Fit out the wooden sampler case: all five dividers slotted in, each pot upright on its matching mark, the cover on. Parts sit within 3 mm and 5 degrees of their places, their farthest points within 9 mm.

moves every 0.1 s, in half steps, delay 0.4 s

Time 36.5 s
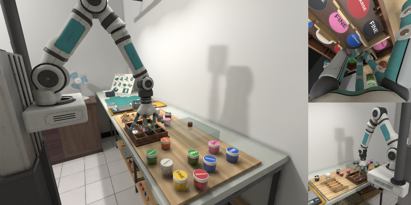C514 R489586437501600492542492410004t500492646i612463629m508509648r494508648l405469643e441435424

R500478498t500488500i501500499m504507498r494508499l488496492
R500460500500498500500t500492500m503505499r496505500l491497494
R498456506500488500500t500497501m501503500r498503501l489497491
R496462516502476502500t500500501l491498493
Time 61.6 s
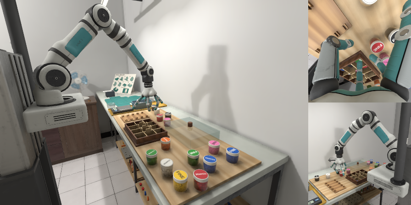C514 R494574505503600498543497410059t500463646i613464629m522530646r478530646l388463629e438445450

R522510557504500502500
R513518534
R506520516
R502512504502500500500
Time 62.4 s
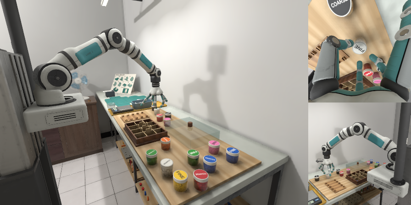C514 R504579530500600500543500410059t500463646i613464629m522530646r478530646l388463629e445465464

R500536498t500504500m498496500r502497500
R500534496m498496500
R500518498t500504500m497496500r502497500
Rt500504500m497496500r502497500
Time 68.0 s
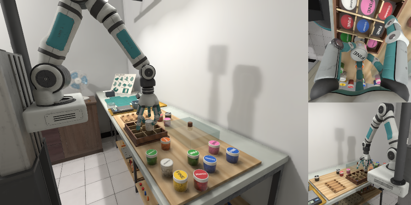C514 R492572431500600500596500472041t500471646i589471645m515523646r482523646l411471645e432429415

R498528498
R498520498
R498512498
hold
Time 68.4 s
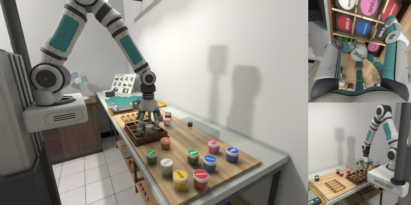C514 R492580431500600500596500472041t500471646i589471645m515523646r482524646l411471645e438432417

R498500498
hold
hold
R500500500t500505498m497496498r503497499
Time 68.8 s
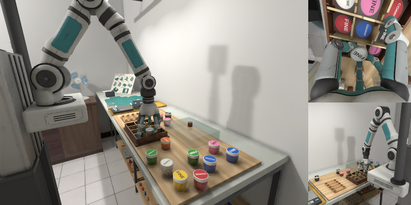C514 R492583431500600500596500472041t500471646i589471645m515523646r482524646l411471645e440434418

R500502500t500501500m500499500r500499500
Rt500499500m500501500r500501500
Rm500501500r500501500
Rt500499500m501501500r500501500
R498496498t500499500r499501500
R498478498t500495500i502500499m503504500r497504500l498500499
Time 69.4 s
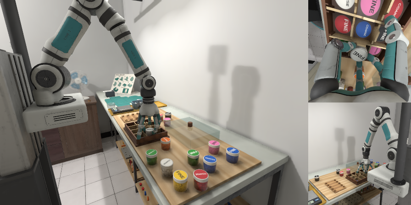C514 R492584431500600500596500472043t500470646i589471645m516524647r481524647l411471645e441434418

R500458496t500494500i512496493m505505500r497505500l488496493
R506454488t500496500i517494489r498503500l485495491
R513462480i517494488l485495490
R529472465i512496491l488496491
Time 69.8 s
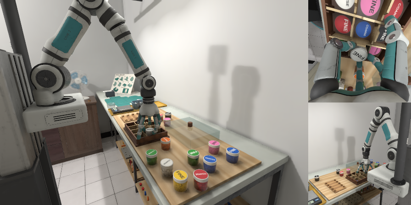C514 R492582431500600500596500472048t500468646i590471645m517525647r480526647l411471645e439433417

R543480451500500498500i507498494l491497493
R554488435i504499497l494498495
R562492424r500501500
R568496418
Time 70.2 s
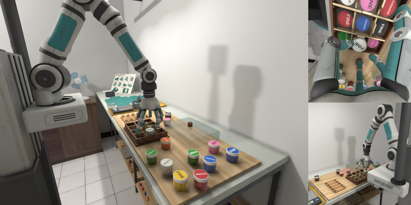C514 R495574427500600500596500472056t500464646i608464633m521529647r478529647l394465635e435430414

R570498416i501500499
R570500416498500498500
R570498416
R570498416
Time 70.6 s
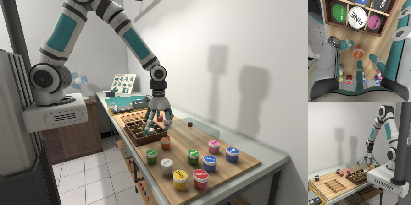C514 R511572409501600501596500472057t500464646i612463630m521529647r479530647l388463630e441433408

R572498416500500496500
R570500416
R568500418498500498500
R564504426
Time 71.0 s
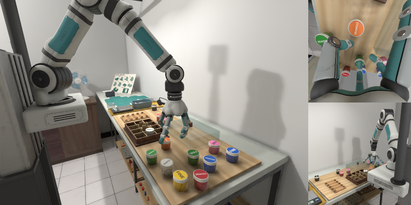C514 R524572393501600500596499472057t500464646i613463629m521530647r478530647l388463630e450440400

R556508434498500498500
R543514447
R531518461
R519522477
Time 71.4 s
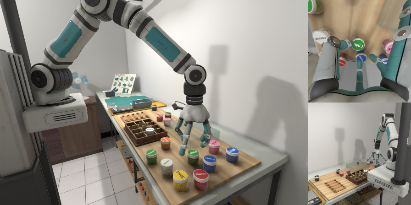C514 R540573375502600500596498472057t500464646i613463629m521530647r478530647l388463630e458449392

R508524490
R500516498
R498504500500500498500
hold
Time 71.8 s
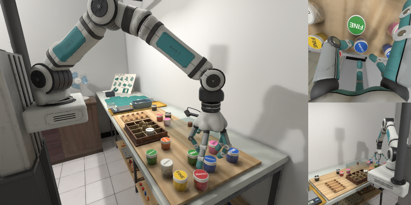C514 R547577366502600500596498472057t500464646i613463629m521530647r478530647l388463630e464457388

hold
hold
hold
R496498502
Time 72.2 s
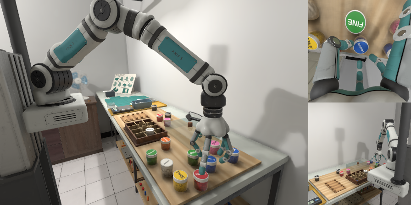C514 R548580365503600500596497472057t500464646i613463629m521530647r478530647l388463630e465458387

hold
R496496502
R498496502
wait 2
R498510498
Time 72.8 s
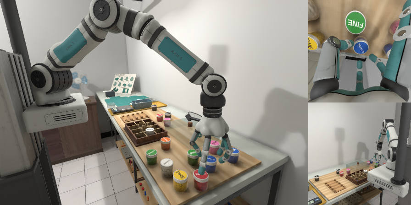C514 R547580365503600500596497472057t500464646i613463629m521530647r478530647l388463630e465458387

R500522498
R500526498
R498520500
R496514500
R496508500
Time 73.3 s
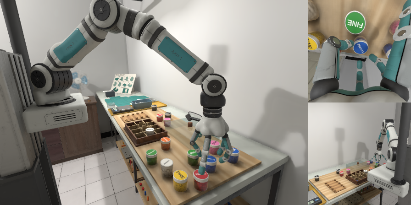C514 R548581365503600500596497472057t500464646i613463629m521530647r478530647l388463630e466460387

R498502500
hold
hold
Rt500506500m497495501
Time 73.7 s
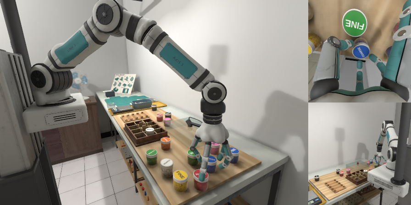C514 R548586365503600500596497472057t500464646i613463629m521530647r478530647l388463630e467462386

hold
Rm496494500
Rt500502500m495493499
Rt500502500m495493499
Rt500503500m495492498
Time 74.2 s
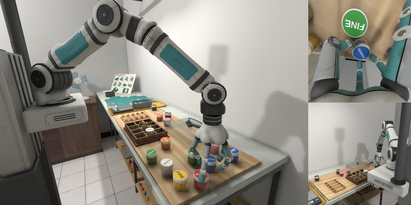C514 R548586365503600500596497472053t500467646i613463629m520528647r478530647l388463630e467462386

Rt500505499m495491497
Rt500506499m494489496
Rt500508498m494487495
Rt500509497m495487495
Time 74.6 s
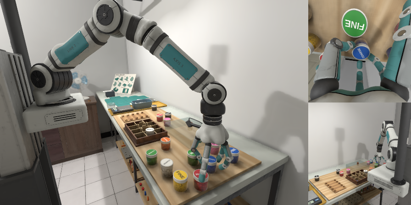C514 R548586365503600500596497472049t500468647i613463629m516524648r478530647l388463630e467462386

hold
hold
R498484500
R498466502
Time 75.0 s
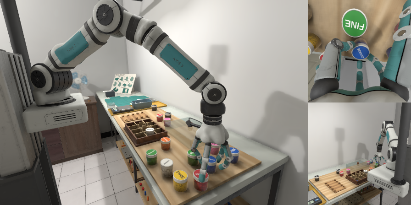C514 R548586365503600500596497472048t500469648i613463629m515523648r478530647l388463630e467462386

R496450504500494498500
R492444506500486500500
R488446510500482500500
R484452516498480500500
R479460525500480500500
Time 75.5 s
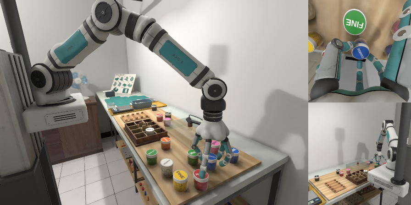C514 R548580366504600500596496474048t500469648i613463629m515523648r478530647l388463630e465458387

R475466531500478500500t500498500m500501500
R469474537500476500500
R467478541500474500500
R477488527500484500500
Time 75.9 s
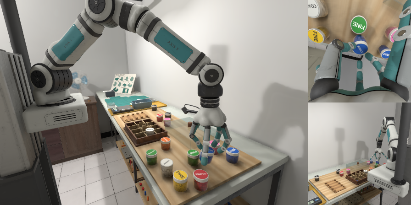C514 R544569370504600500599496490036t500476645i613463629m511512644r478530647l388463630e460451390

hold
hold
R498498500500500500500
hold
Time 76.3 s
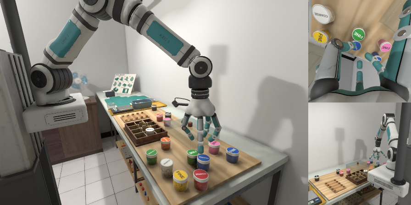C514 R539566376504600500600496504044t500470647i613463629m514519647r478530647l388463630e455445393

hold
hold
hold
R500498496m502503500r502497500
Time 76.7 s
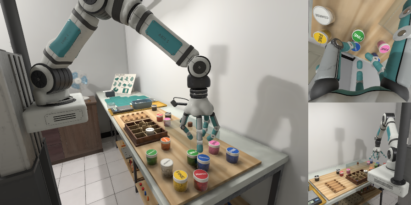C514 R539566376504600500600496504045t500470647i613463629m514519647r478530647l388463630e455445393

R506492482500498500500t500496500m506508500
R513490468500494500500t500493500m507510500r499500500
R515504464500492500500r499502500
R513524468500492500500t500497500
R509544480500492500500
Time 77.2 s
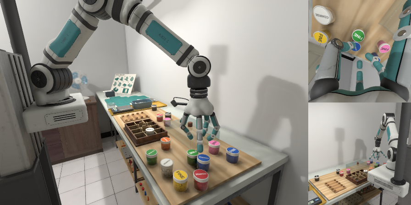C514 R540565375504600500600496505046t500469647i613463629m516522647r480528647l388463630e455445393

R506556488500494500500
R500552494500496500500
R498538498
R498518500500498498500
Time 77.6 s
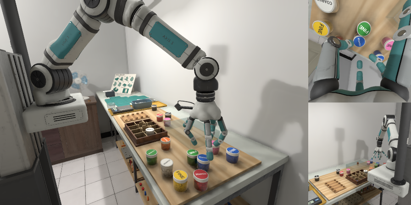C514 R543570368504600501599496511057t500463647i613463629m521530647r479530647l388463630e459451389

hold
hold
hold
hold
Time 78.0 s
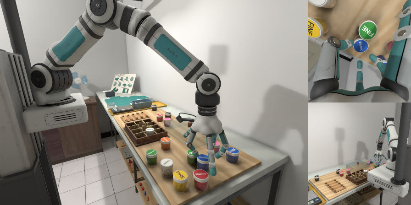C514 R544579367504600501599496513057t500463647i613463629m521530647r479530647l388463630e463455388

R498498502500484500500
R500498502500472500500
R500498502500480500500
hold
hold
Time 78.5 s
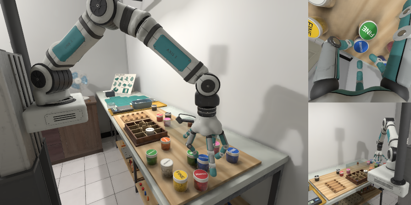C514 R544579367504600501599496515057t500463647i613463629m521530647r479530647l388463630e463455388

R498510500
R498522500
R498526500
R496522500
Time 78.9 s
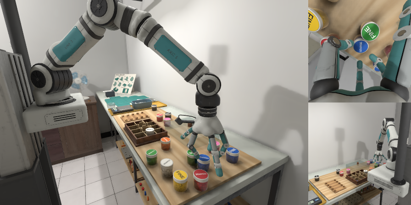C514 R544579368503600501596496527057t500463647i613463629m521530647r479530647l388463630e463455388

R496514500
R496508500
R498504500
hold
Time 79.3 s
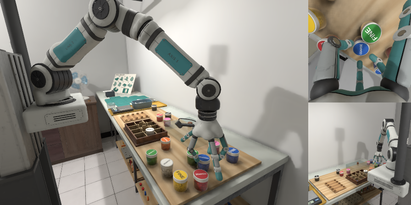C514 R544584368503600501596496527057t500463647i613463629m521530647r479530647l388463630e465458387

hold
hold
Rt500506500m496495501
hold
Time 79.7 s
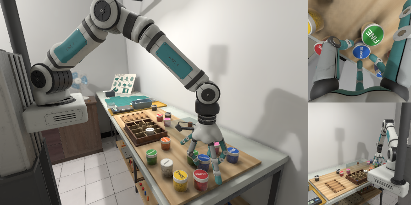C514 R544586368503600501596496527057t500463647i613463629m521530647r479530647l388463630e465459387

Rm496494500
Rt500504500m495493499
Rt500505500m495492499
Rt500506499m495491498
Rt500506498m495489497
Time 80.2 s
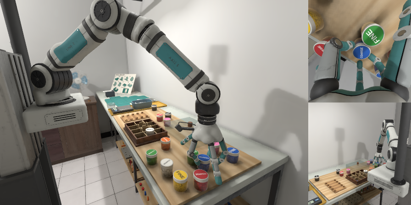C514 R544586368503600501596496527051t500468647i613463629m518526648r479530647l388463630e465459387

Rt500507497m495487495
Rt500507495m495487495
Rt500508494m496486495
hold
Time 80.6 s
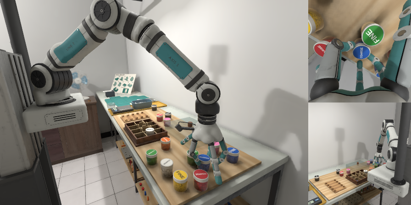C514 R544586368503600501596496527049t500468648i613463629m516524649r479530647l388463630e465459387

hold
R496482500
R496462502498498500500
R498440502498494500500
R496426504500492500500
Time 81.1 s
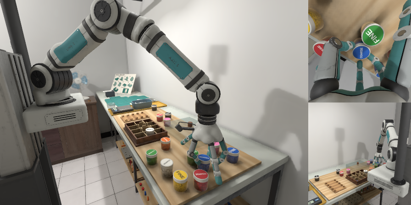C514 R544586368504600501596496527049t500468645i613463629m516523649r479530647l388463630e465459387

R492428508500490500500
R486438514500490500500
R481456525500488502500
R473472535500486502500
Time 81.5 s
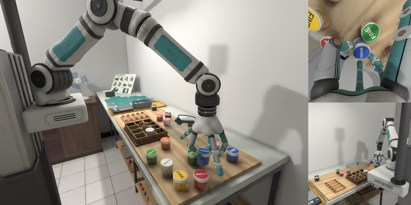C514 R544575368504600501595496530049t500468645i613463629m517523649r479530647l388463630e461453388

R461486549500484500500
R450494563500484500500
R438498576500484500500
R434498584502482500500
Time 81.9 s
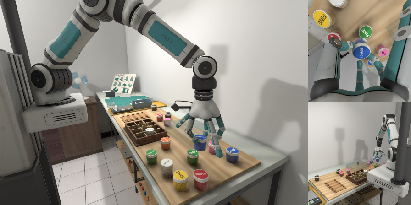C514 R540566373503600501592497539049t500468645i613463629m517523649r479530647l388463630e456446392

R432498588502482500500
R432498588500482500500
R430498588500480502500
R430498588502480502500
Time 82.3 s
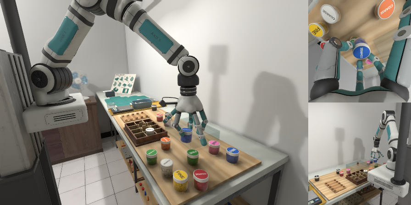C514 R526565392503600502585496552049t500468645i613463629m517523649r479530647l388463630e448438399

R432498586502482500500
R432496586500484500500
R432498586500484502500
R432498586502484502500
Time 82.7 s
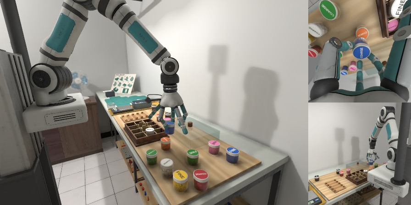C514 R514565409503600502578497562049t500468645i613463629m517523649r479530647l388463630e439432407

R436498582502486500500
R440498574502488500500
R454506557502490502500
R467514541502490502500
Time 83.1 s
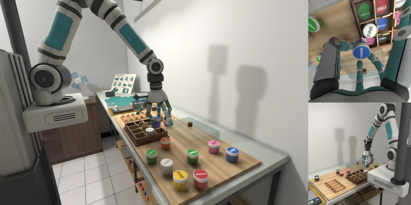C514 R499565428502600502570497571049t500468645i613463629m518523649r479530647l388463630e430428413

R481524523500492500500
R492526508500494500500
R498516500
R500504498502500500500
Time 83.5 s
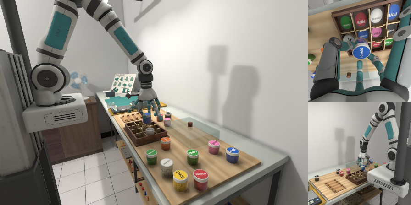C514 R489567442502600502564497577049t500468645i613463629m518523649r479530647l388463630e426427418

hold
R498498496
hold
hold
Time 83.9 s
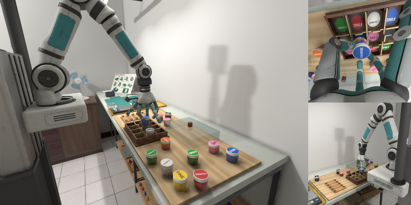C514 R488571443502600502562497579049t500468645i613463629m518523649r479530647l388463630e429428419

hold
hold
hold
R500498496
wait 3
R498512494508500498500
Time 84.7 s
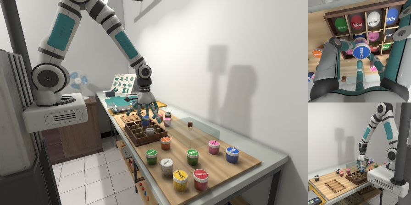C514 R488571443502600503562497579049t500468645i613463629m518523649r479530647l388463630e429428419

R498528492514502496500
R498536492510502496500
R500536494
R498532498
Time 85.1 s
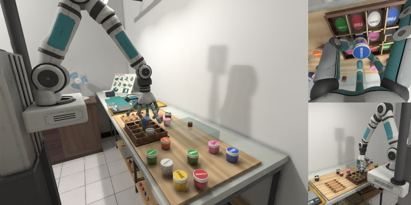C514 R488572443503600505562495578049t500468645i613463629m518523649r479530647l388463630e429428419

R498528498
R498520498
R498512498
hold
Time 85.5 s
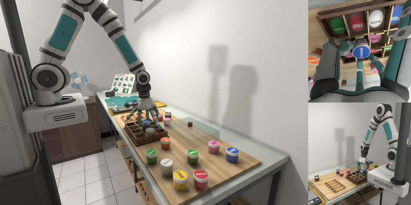C514 R488579442504599509562490578049t500468645i613463629m518523649r479530647l388463630e435431419

R500500498
hold
hold
R498500498t500501501m497498498
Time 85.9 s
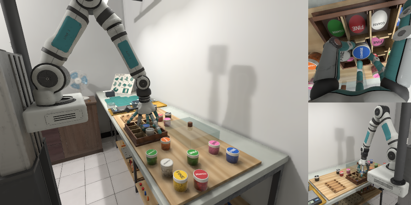C514 R488584442504599509562490578049t500468645i613463629m518523649r479530647l388463630e438433420

Rm499499499
Rt500500499m501500500
Rt500499499m501499500r499501500
R500500500m501499500
R500496498t500498500m501500500r499502500
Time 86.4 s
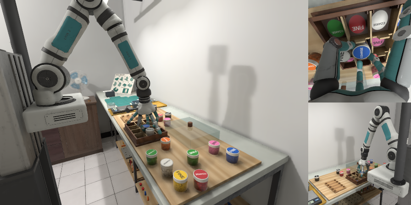C514 R488584442505599509562490578049t500468646i613463629m517524649r479530647l388463630e438433420

R498480498t500497500m502502499r498503500
R500462498t500497500r499502500
R506456494500498500500r499500500
R516462488500496500500t500499501m501502499r501498500
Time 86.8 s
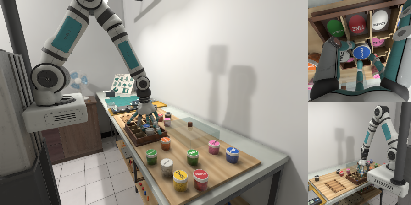C514 R488584442504599509562490578052t500467645i613463629m519524649r478531647l388463630e438433420

R531470479500496500500m502504499r502497500
R547480469498496500500
R561488458498496500500t500500501
R573492452498496502500
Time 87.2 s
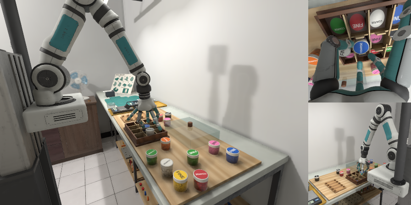C514 R489576442505599509562490578057t500464645i613463629m520526648r477532647l388463630e432429418

R583494448498494500500m500500499
R587496446498494500500
R586498444498494500500
R588498444498492500500
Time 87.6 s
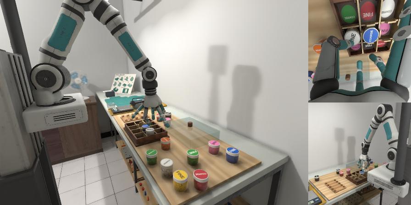C514 R501573434504600508559491580058t500463646i613463629m522530647r479530647l388463630e437432415

R588498444496492498500
R587498446496494498500
R587498446498494500500
R587498446498494500500
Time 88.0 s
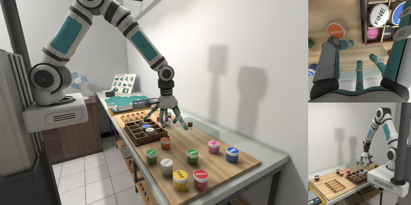C514 R520572422502600507555493583057t500463647i613463629m522529646r479530647l388463630e448438410

R587500446498494498500
R585502448498494498500
R575504452498494498500
R565508458498496498500
